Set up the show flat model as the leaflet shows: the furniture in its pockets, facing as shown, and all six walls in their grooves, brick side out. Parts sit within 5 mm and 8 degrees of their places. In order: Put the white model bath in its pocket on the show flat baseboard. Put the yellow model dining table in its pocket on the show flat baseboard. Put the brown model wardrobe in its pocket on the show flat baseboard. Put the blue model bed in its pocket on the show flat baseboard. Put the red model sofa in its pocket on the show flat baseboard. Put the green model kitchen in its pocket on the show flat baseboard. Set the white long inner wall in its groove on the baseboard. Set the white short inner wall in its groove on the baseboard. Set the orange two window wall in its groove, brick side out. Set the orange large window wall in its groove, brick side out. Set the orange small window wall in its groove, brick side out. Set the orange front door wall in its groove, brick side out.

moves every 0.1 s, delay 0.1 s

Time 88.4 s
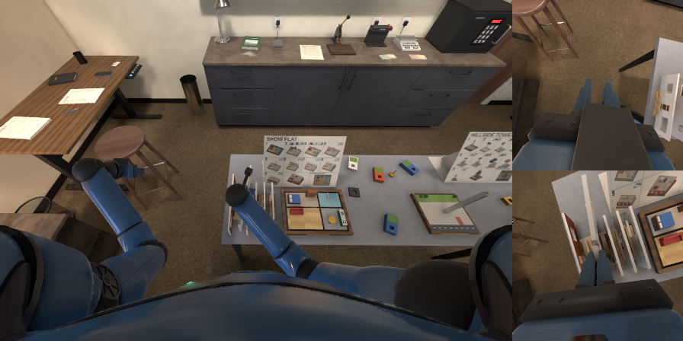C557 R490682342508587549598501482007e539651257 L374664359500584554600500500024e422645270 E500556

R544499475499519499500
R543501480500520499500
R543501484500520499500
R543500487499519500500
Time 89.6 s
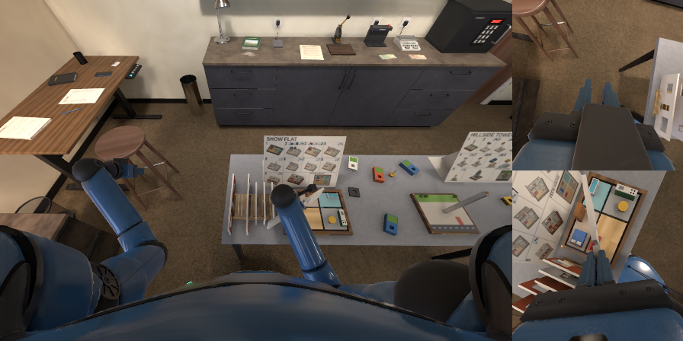C557 R546681327541588524549501413007e553653243 L374664359500584554600500500024e422645271 E500556

R541500520500519500500
R541501524500519499500
R539507526500518499500
R536516526500516500500
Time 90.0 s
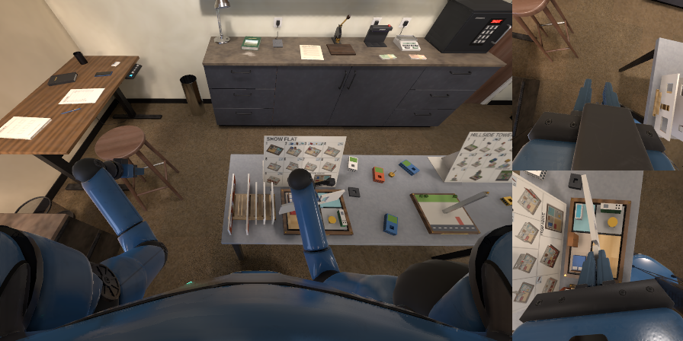C557 R566681337547588509519500402007e551652257 L374664359500584554600500500024e422645271 E500556

R529528521501513500500
R521538515501510500500
R512542509500505500500
R505542504500502500500
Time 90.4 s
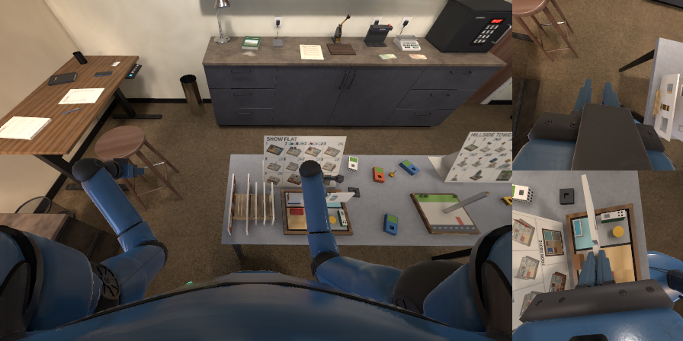C557 R577693344547588500501500400007e552650264 L374664359500584554600500500024e422645270 E500556

R501535501
R499526501
R499515500
R499507500
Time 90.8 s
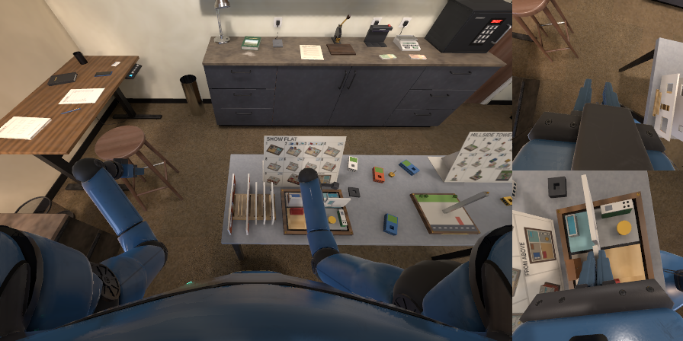C557 R579709345548588499499500400007e552650266 L374664359500584554600500500024e422645271 E500556

hold
hold
hold
hold
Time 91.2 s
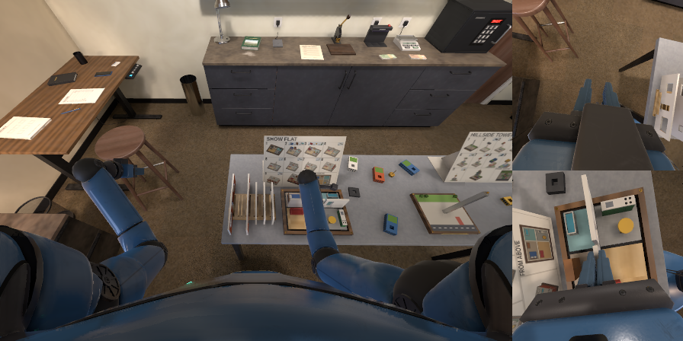C557 R579710345547588500499500400007e552650266 L374664359500584554600500500024e422645271 E500556

hold
R500500499
R500501499
R500502500
hold
R500501500
R500502500
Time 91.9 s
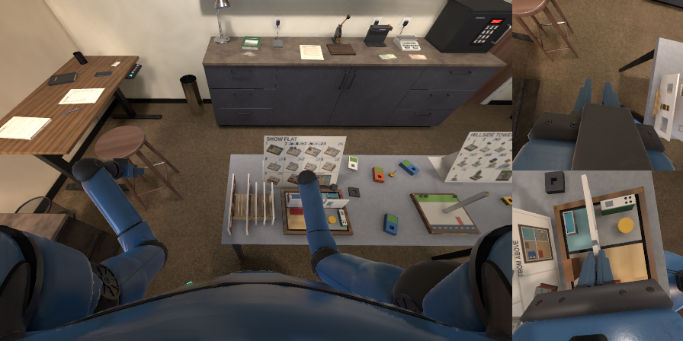C557 R579711345547588500499500400007e552650266 L374664359500584554600500500024e422645271 E500556

R500503500
R500503500
R499503500
R499504500500500499500
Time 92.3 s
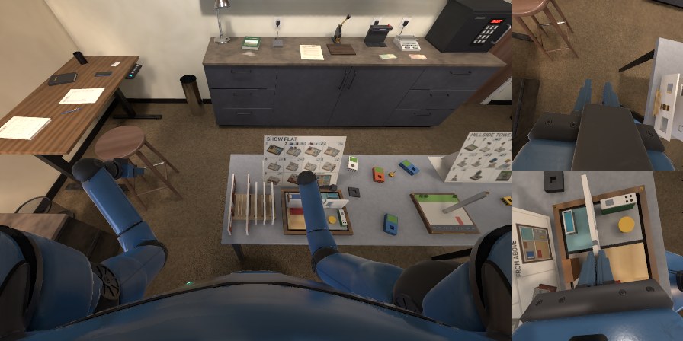C557 R579712345548588500499500400007e552650266 L374664359500584554600500500024e422645271 E500556

R499505500
R499505500500500499500
R499504500500500498500
R499504500
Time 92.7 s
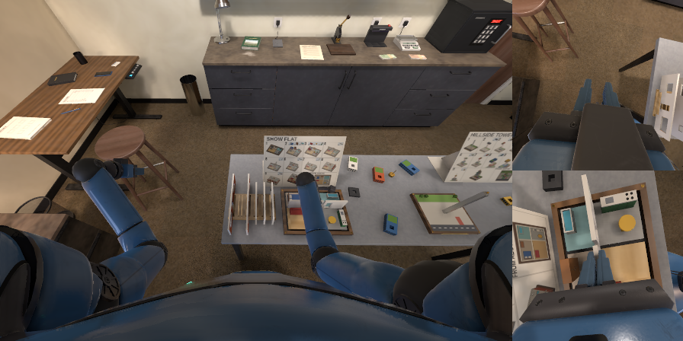C557 R578714345549587499499500400007e552649267 L374664359500584554600500500024e422645271 E500556

R500502500
hold
hold
hold
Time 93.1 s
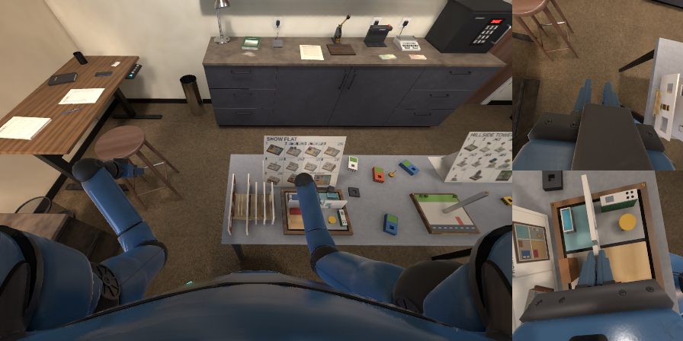C557 R578715346550587499499500400007e552649267 L374664359500584554600500500024e422645271 E500556

R501501500500500500511
hold
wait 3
R500500500
R500493500
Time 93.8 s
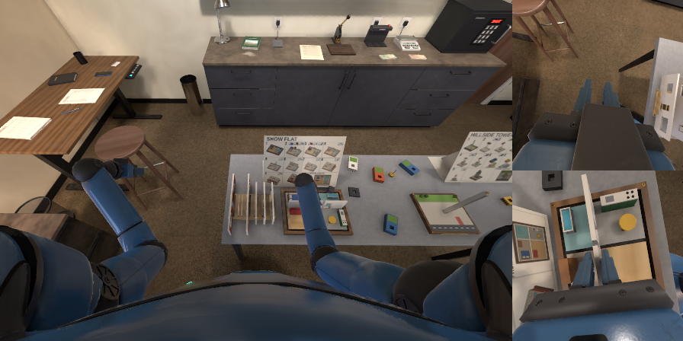C557 R578716346550587499499500400018e552649267 L374664359500584554600500500024e422645271 E500556

R499482499
R494473500498497501500
R486468501495492503500
R480472501494488505506
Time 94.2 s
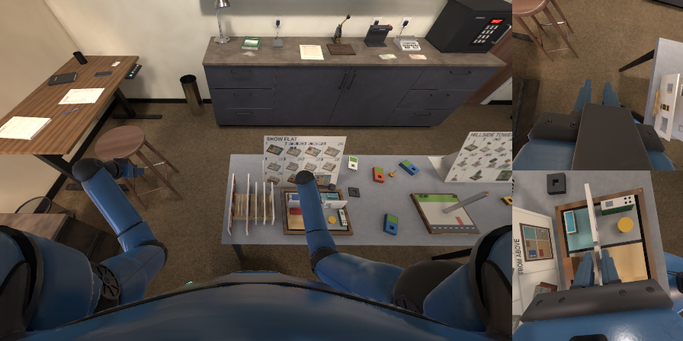C557 R576707346549587500503498400018e552650266 L374664359500584554600500500024e422645271 E500556

R476482501493486505500
R475490502492485505500
R474494502492485506500
R474496502493485506500
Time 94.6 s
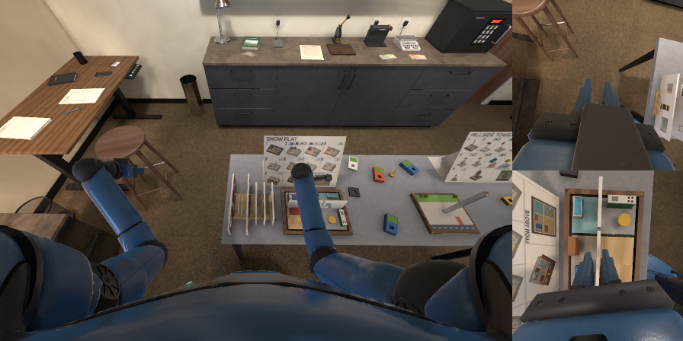C557 R566699346542591500525488404024e550649267 L374664359500584554600500500024e422645271 E500556

R474498502494484506500
R475500502494484506500
R475501501494484506500
R474502501494484506500
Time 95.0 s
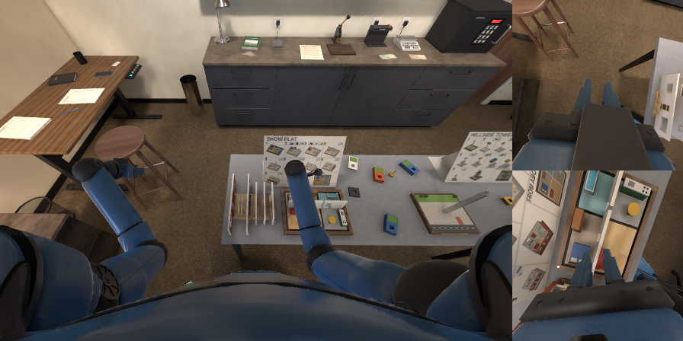C557 R556699347534594500546483413024e549649268 L374664359500584554600500500024e422645271 E500556

R474502502495484506500
R475502502495483506500
R475502502496483506500
R474502502496484506500
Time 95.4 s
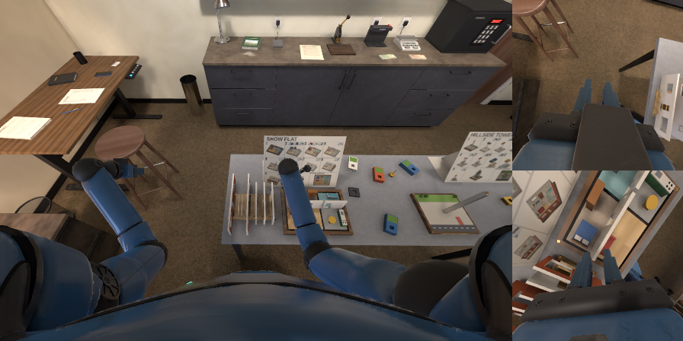C557 R544700348526597500568481429024e547648270 L374664359500584554600500500024e422645271 E500556

R474503501496484506500
R475503501497484506500
R475502502498484506500
R475503502498483506500
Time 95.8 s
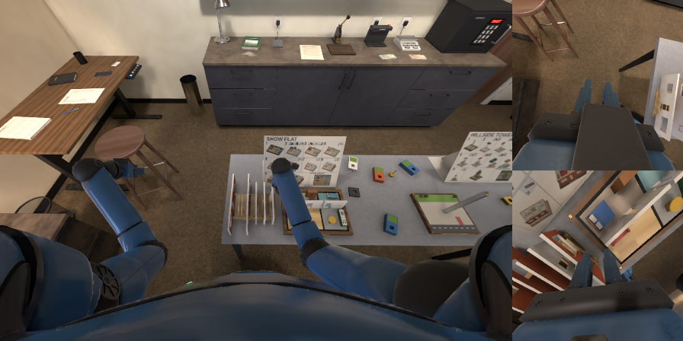C557 R533701349518598500585485449024e544647272 L374664359500584554600500500024e422645271 E500556

R476504502498484506500
R476504502498484506500
R476505501499484506500
R477506501499485506500
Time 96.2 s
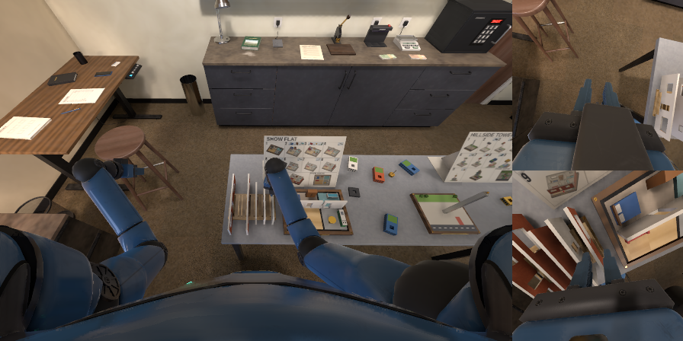C557 R520703350508600500597492475024e542646274 L374664359500584554600500500024e422645271 E500556

R478507501499485505500
R481510502500487504500
R486514501500491503500
R493511500500495502500
